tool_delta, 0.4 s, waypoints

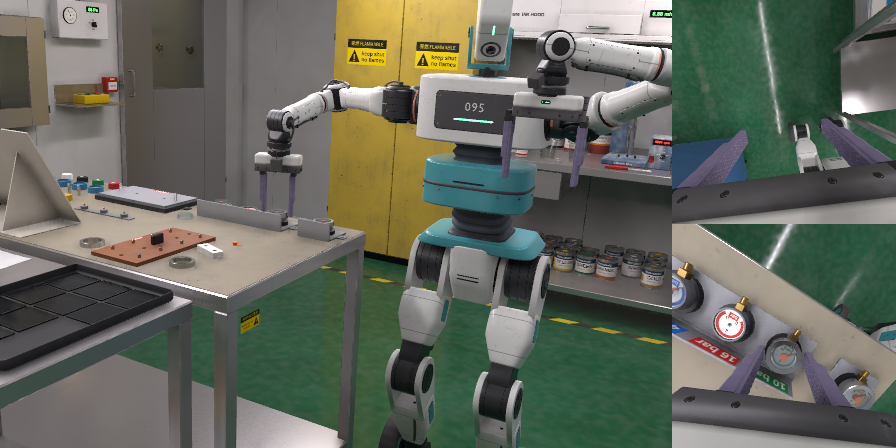R -147 469 1898, 0 100 0, 99 0 -11, 67. L 429 240 1375, 0 100 0, -88 0 47, 128. Base. Camera 512, 1 25 97, 100 -5 0

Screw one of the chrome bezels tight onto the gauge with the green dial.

R500500499500500463500
